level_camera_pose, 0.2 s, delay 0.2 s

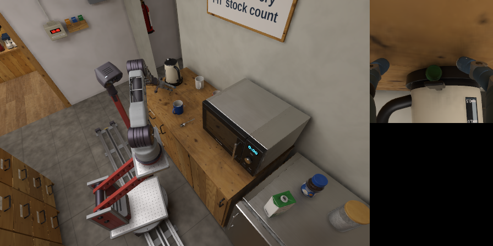R -264 1061 1393, 43 71 55, -79 1 61, 84, tips 19 -60 151, 18 40 150, -18 102 129, -18 -101 129. Base. Camera 1978, -7 75 65, 100 9 0
R434765598543571555421501561084t500500500i500500500m500500500r500500500 B500500500

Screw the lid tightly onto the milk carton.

R437766601546571553424501565069t500506501i500492497r500499499
